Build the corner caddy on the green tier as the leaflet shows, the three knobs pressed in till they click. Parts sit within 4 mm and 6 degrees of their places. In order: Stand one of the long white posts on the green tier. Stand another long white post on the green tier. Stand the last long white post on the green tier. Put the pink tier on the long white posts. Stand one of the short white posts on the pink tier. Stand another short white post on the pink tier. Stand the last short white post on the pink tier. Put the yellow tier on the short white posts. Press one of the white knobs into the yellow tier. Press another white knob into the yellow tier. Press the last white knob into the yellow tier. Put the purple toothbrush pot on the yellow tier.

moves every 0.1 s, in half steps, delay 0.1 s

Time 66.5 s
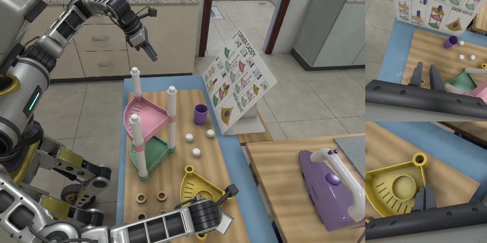C546 R533676323530587540580500440002e446628285 L478621449549587508515500401018e404592497

hold
R500468500
R498436502
R494406506
R488394509
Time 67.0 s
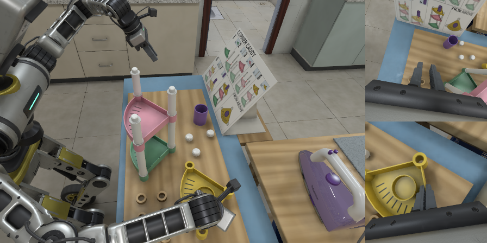C546 R533668324530587540580500440002e446626284 L478621449549587508515500401018e404592497

R481388511
R477388515
R475390517
R473390519
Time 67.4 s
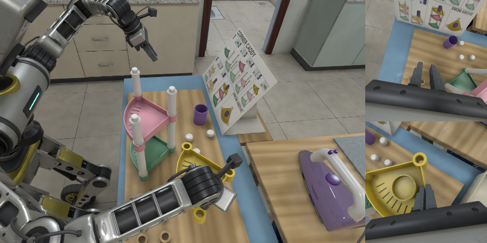C546 R529644326530587540580500440002e446616283 L478621449549587508515500401018e404592497

R471392519
R469394519
R465394520
R461396522
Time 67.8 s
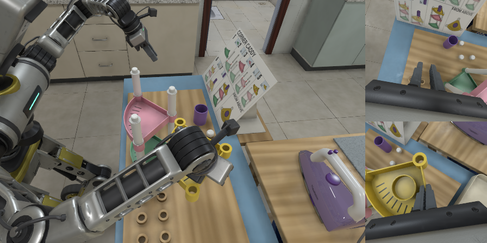C546 R522621330530587540580500440002e445606284 L478621449549587508515500401018e404592497

R453402524
R447408528
R436422535e484458499
R428440543
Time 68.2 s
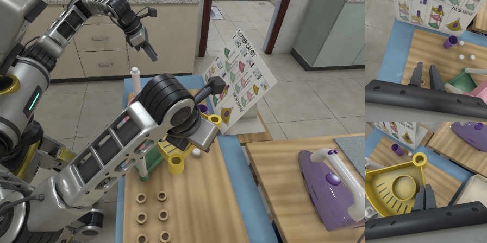C546 R512601336530587540580500440002e444596286 L478621449549587508515500401018e405592497

R425458557
R429470573
R440486589
R449500598
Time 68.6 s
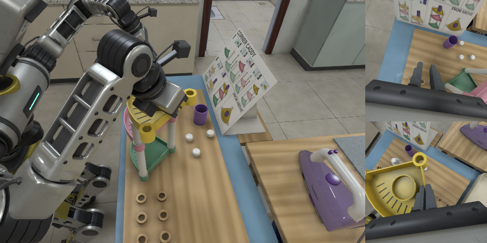C546 R496593349530587540580500440002e441591285 L478621449549587508515500401018e405592497

R457514596
R464522586
R477530561
R486532533
